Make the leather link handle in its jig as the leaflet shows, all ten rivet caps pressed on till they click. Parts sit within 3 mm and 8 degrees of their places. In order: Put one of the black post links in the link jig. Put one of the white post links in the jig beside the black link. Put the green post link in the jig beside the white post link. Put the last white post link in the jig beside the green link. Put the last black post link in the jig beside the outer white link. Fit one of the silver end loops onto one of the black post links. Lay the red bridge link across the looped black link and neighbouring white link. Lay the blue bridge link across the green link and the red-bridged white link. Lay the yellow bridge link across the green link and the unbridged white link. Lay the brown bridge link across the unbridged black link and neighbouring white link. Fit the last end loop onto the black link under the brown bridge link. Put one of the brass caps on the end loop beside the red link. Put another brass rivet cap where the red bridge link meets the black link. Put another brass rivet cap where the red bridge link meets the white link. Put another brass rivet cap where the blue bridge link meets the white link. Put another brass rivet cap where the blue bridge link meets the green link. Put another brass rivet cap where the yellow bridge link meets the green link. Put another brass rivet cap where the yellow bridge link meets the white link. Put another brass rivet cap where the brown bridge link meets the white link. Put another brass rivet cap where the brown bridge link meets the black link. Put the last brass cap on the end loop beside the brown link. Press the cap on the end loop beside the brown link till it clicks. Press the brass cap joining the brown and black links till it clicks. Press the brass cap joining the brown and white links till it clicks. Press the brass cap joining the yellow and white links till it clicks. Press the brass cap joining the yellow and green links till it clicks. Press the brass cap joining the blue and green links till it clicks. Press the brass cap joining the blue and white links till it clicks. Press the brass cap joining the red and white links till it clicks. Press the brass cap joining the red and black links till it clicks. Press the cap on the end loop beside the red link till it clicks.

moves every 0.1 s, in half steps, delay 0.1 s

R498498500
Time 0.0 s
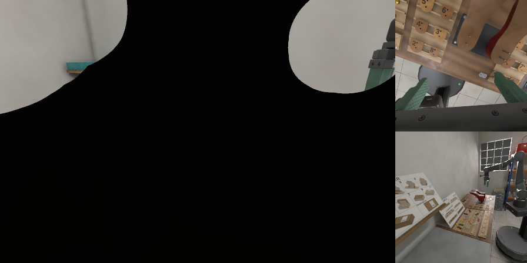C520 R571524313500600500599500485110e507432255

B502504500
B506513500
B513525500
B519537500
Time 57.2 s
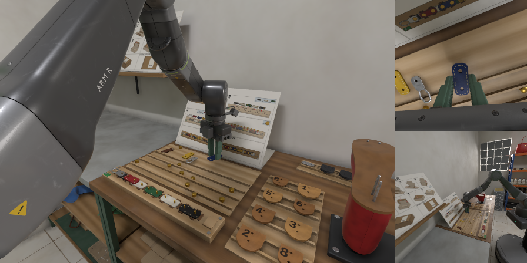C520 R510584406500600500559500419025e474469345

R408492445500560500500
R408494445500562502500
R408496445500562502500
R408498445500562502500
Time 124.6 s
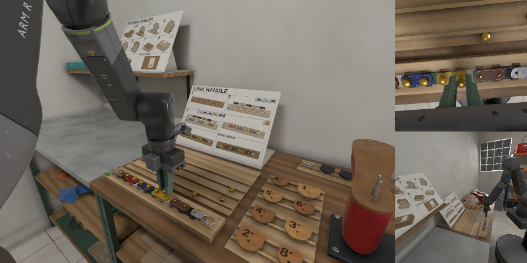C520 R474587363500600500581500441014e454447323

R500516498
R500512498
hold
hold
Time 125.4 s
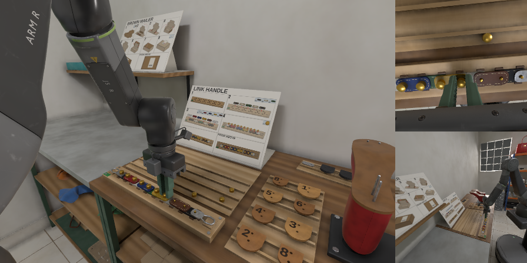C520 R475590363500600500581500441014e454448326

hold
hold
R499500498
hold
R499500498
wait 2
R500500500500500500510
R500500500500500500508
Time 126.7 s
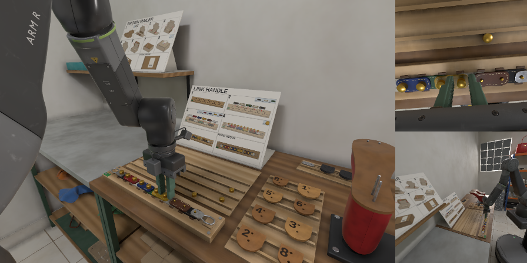C520 R475590363500600500581500441022e454449327

hold
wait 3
R499474498
R507452498500500500503
R542462496
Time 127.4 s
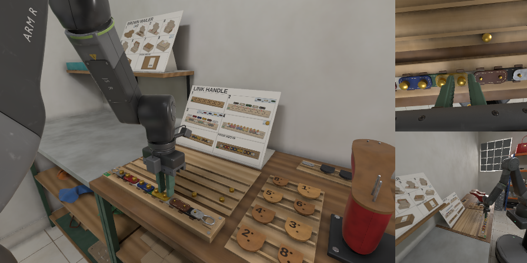C520 R475585363500600500581500441022e454446322

R583490497
R603502498
R605500499
R603504498
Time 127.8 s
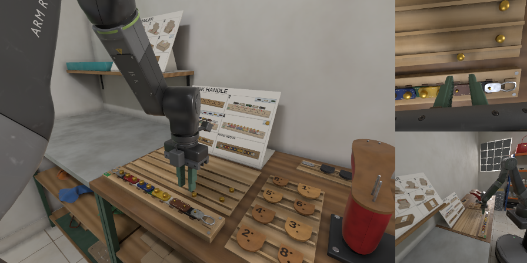C520 R495584363500600500581500441025e466447322

R597514497
R581524497
R558530498
R529520499
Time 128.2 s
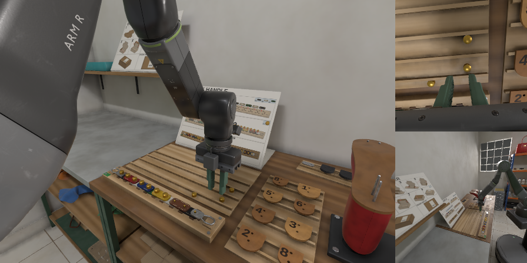C520 R511588363499600500581500441025e475451325

R508506500
R499498498
hold
R498502500
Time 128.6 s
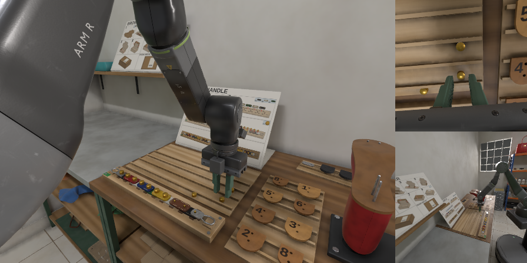C520 R514590363500600500581500441025e478454326

R498520500
R499536498
R499528498
hold
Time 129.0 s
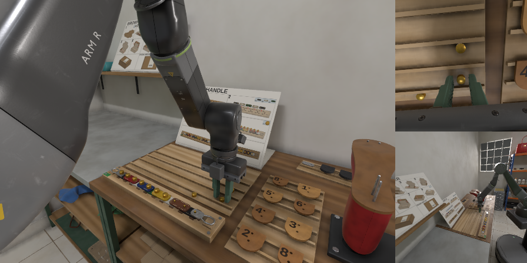C520 R514595363500600500581500441025e480457330

hold
R499498498500500500483
hold
hold
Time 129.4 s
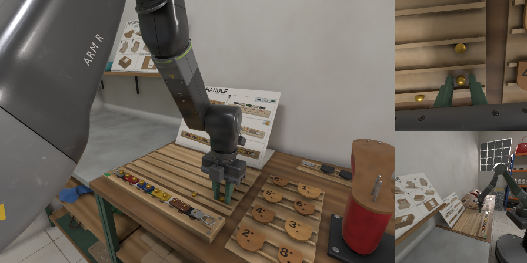C520 R514595363500600500581500441017e480457330

hold
hold
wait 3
R498472500
R492448498
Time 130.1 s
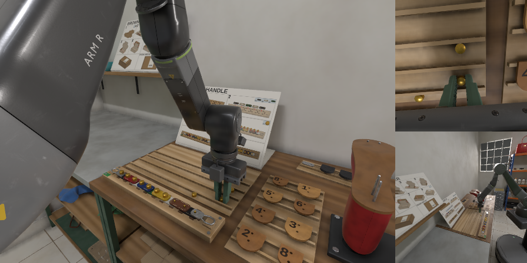C520 R514595363500600500581500441014e480457330

R465444492
R435458487
R417474486
R411488485
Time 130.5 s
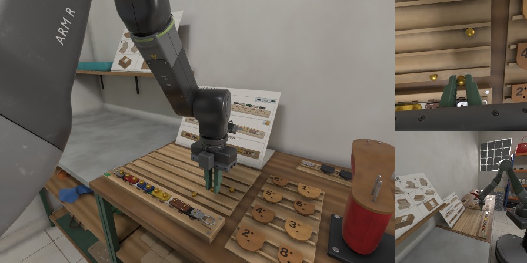C520 R502584361500600500581500441014e470448322

R411498485
R414504483
R428510485
R445516489
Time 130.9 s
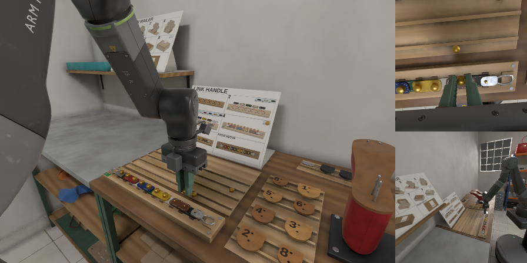C520 R486585358500600500581500441014e462445320

R470512495
R488504497
hold
hold
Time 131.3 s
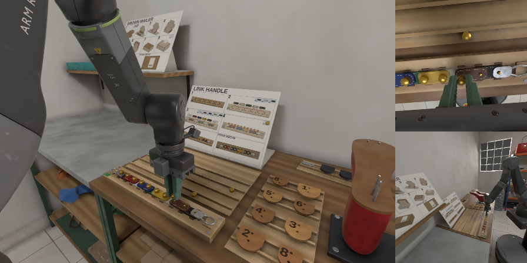C520 R481587357500600500581500441014e458446322

hold
R500508498
R500516498
R500516498
R500510498
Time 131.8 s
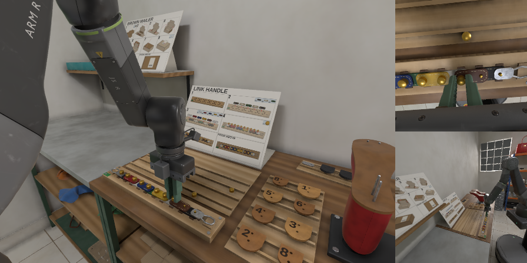C520 R481589357500600500581500441014e458447323

hold
hold
hold
R500500498502500500510
R500500498500500500508
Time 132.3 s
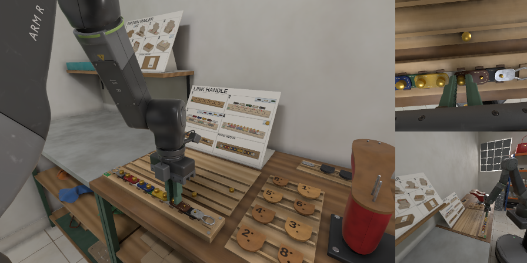C520 R481590357500600500581500441014e459447324

hold
hold
hold
hold
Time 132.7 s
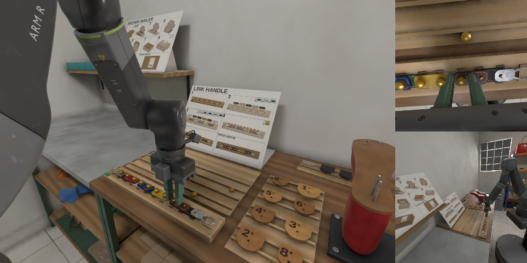C520 R481590357500600500581500441023e459448324

hold
hold
R498474500
R503454503502500500503
R531468524
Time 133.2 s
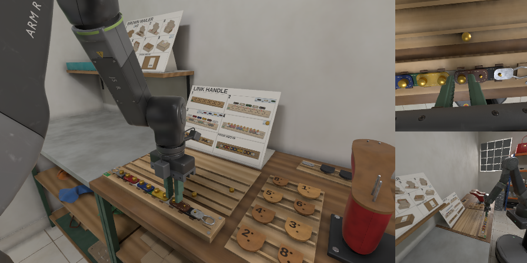C520 R481587357500600500581500441022e458447323

R559500547
R560524551
R544530537
R524520518
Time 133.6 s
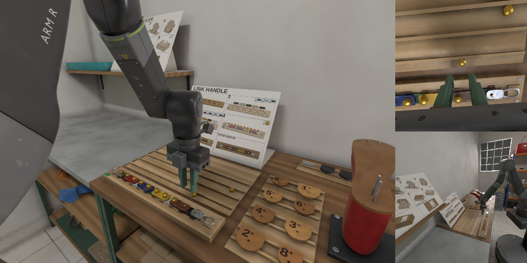C520 R491588366499600500581501441025e463449325

R507506504500500498500
hold
hold
hold
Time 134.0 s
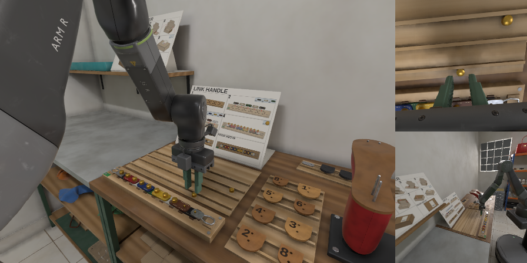C520 R493589367500600500581500441025e465451328

R498512500
R498526500
R500528500
R500520498
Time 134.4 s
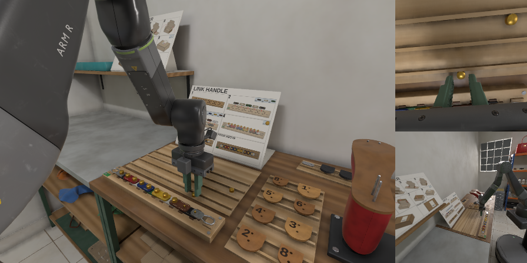C520 R493594368500600500581500441025e466454331

R499512498
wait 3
R500498498500500500483
hold
hold
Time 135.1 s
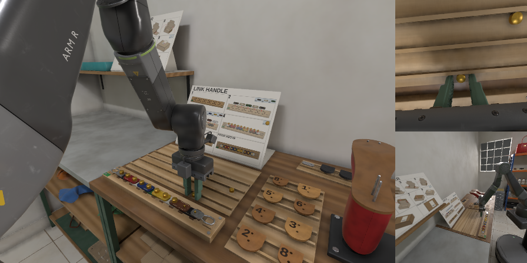C520 R493595367500600500581500441025e467455332

hold
hold
hold
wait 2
R498474500
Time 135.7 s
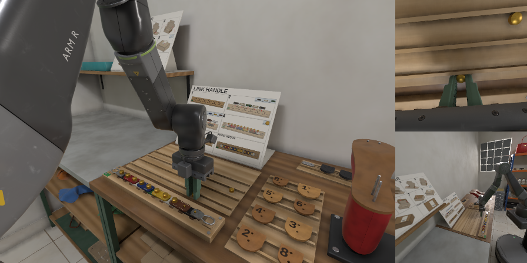C520 R493595367500600500581500441014e467455332

R496450493
R485444459
R473458426
R470484419
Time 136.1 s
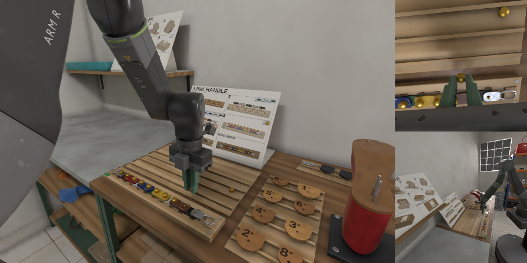C520 R490585360500600501581500441014e463446322

R475506434
R484512463
hold
hold
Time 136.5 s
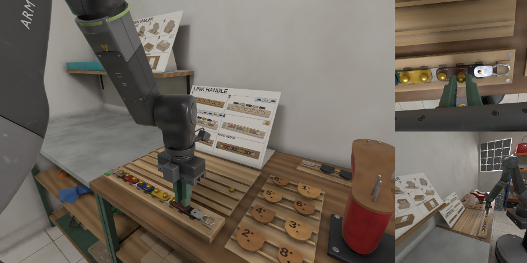C520 R487587351500600500581500441014e462445319

hold
hold
R500508498
R500516498
R500516498
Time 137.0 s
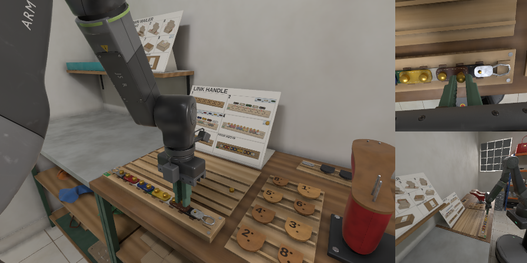C520 R487587351500600500581500441014e462445320

R500512498
hold
hold
R498500500500500500510
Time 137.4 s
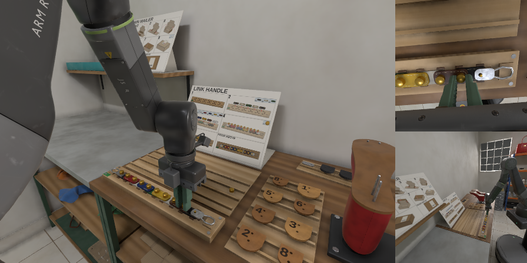C520 R487590351500600500581500441014e463447322

R498500500500500500508
hold
hold
hold
hold
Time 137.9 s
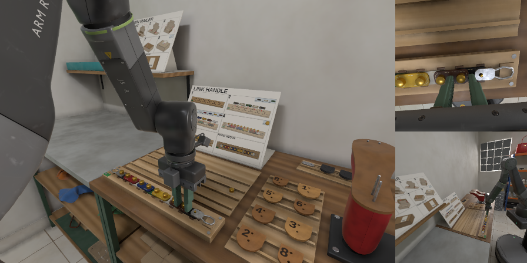C520 R487590351500600500581500441022e463447322

hold
hold
R500474498
R506452501
R538464520500500500503
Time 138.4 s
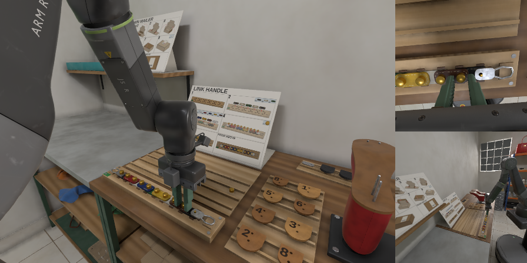C520 R487588351500600500581500441022e462446321

R572490542
R592502555
R594500555
R592504553
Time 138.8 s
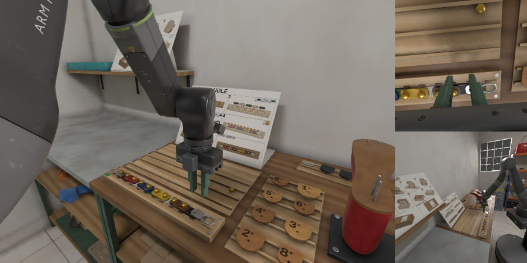C520 R502584360500600500581500441025e471449322

R588512552
R572522542
R552528531
R525520514
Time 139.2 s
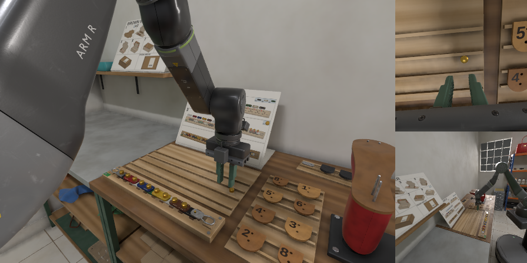C520 R520588371499600500581500441025e481457330

hold
hold
R498498500
hold
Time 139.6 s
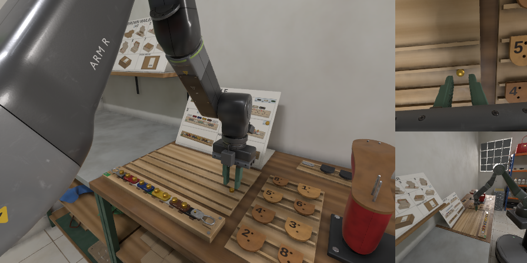C520 R522589372500600500581500441025e482458330

hold
hold
R497512497
R497524497
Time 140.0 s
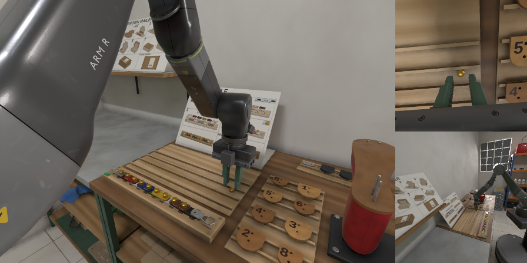C520 R522591372500600500581500441025e482459331

R499526498
R498520500
hold
R498502500
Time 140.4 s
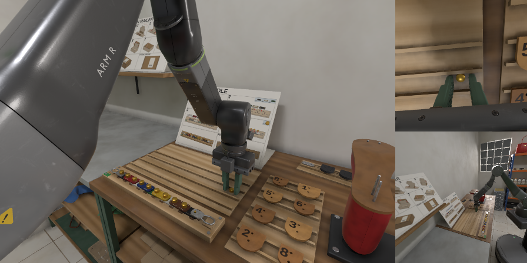C520 R521595372500600500581500441025e483461333

hold
hold
R499498498500500500483
hold
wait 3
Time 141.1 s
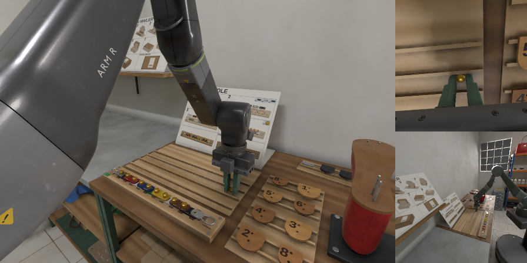C520 R521595372500600500581500441014e483461333

hold
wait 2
R498474500
R495450495
R472444473
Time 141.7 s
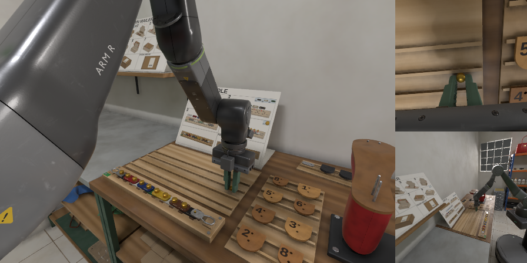C520 R521590372500600500581500441014e482458331

R445454448
R428472433
R424488430
R422500430500500500500
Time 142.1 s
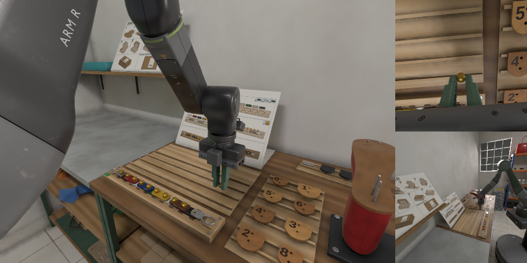C520 R508584359500600500581500441014e473448321

R424504430
R436510439
R454516454
R475512475
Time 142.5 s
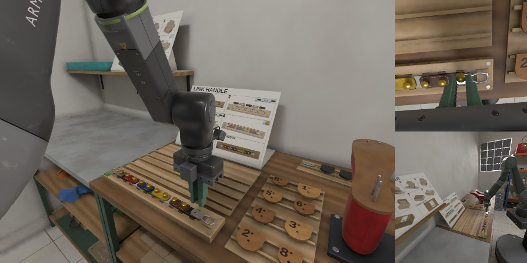C520 R496586347500600500581500441014e467444317

hold
hold
hold
hold
hold
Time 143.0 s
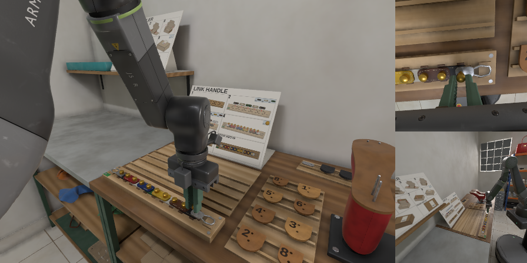C520 R494587346500600500581500441014e466444317

R499508498
R499516498
R498516500
R500512500
hold
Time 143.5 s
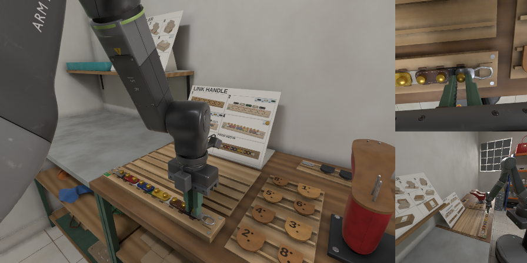C520 R494589346500600500581500441014e467446320

hold
hold
R499500498500500500510
R499500498500500500508
hold
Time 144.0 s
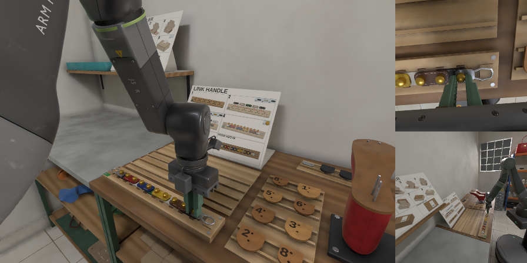C520 R494590346500600500581500441014e467446320

hold
hold
hold
R500484500
R500472500500500500478
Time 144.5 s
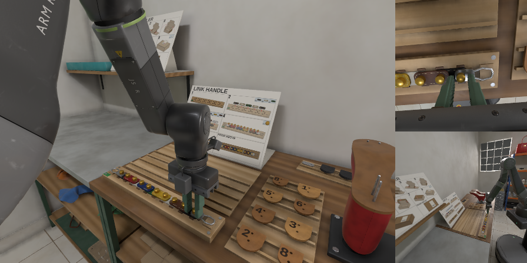C520 R494590345500600500581500441022e467446319

R499478498
R499492498
hold
R500500500
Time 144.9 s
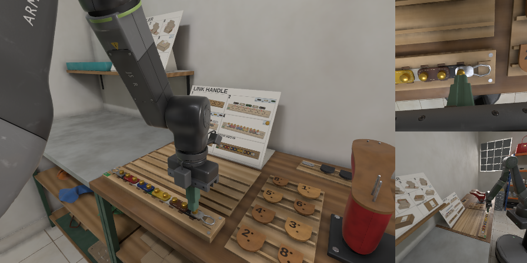C520 R494586345500600500581500441000e466444317

R503510503
R504522507
R503526505
R501526502
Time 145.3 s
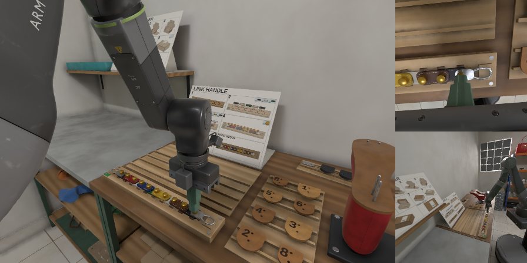C520 R494588346500600500581500441000e467445319

R501526502
hold
hold
R500506502
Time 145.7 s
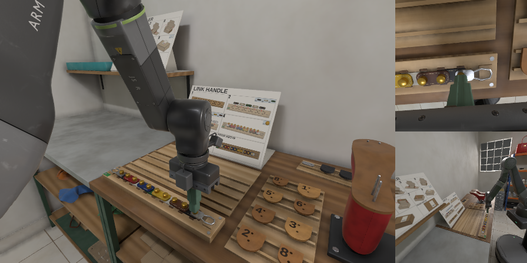C520 R494588346500600500581500441000e468446319

R497490505
R474486521
R453490532
R463506524
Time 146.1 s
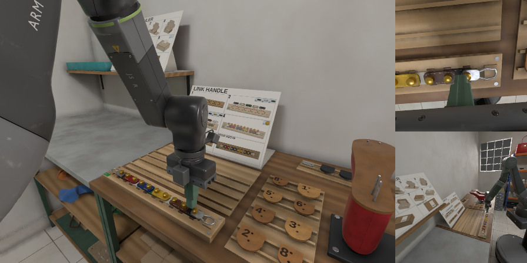C520 R490587350500600500581500441000e463445319

R486520509
R500524500
R500526498
R500526498
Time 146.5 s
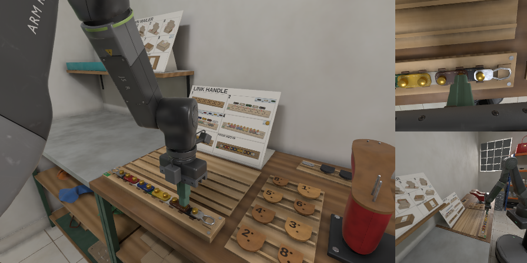C520 R488588352500600500581500441000e463446321

hold
hold
R500506498
R496490501
R473486518
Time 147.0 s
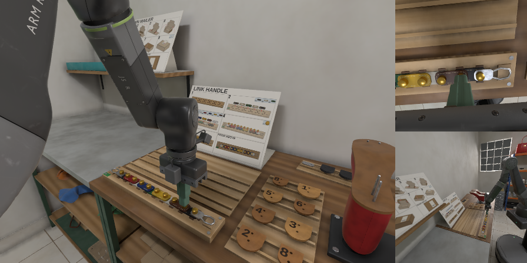C520 R488588352500600500581500441000e462446320

R451488533
R461506526
R486520509
R500524500
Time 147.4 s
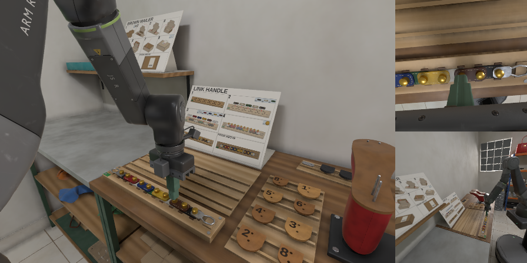C520 R481588357500600500581500441000e458446323

R500526498
R500526498
hold
hold
R500506498
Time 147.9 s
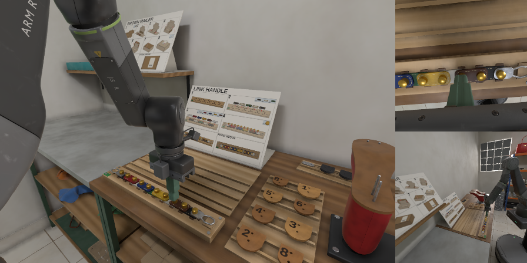C520 R481588357500600500581500441000e458447323

R498490501
R475486519
R453488532
R463506526
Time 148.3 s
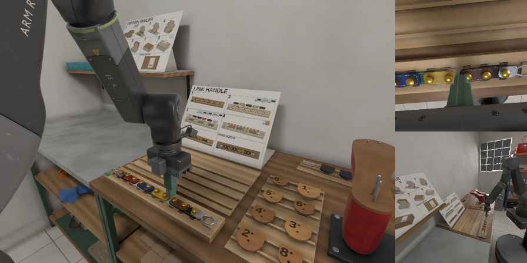C520 R476587360500600500581500441000e455446323

R486520509
R500524498
R500526498
R500526498
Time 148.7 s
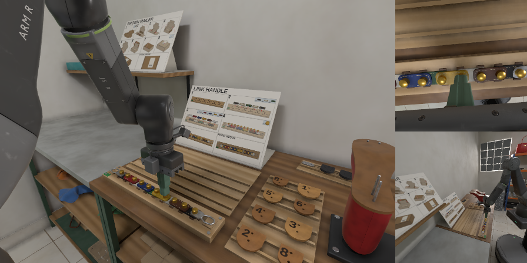C520 R474588362500600500581500441000e454447325

hold
hold
R500506498
R496490501
R473486518
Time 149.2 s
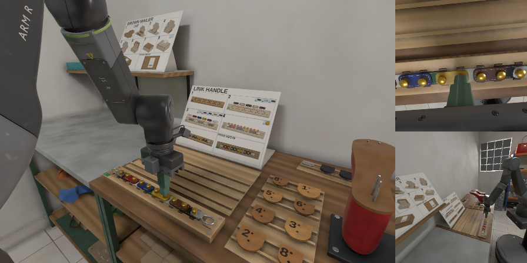C520 R474588362500600500581500441000e454447325

R453488532
R463506526
R486520509
R500524500
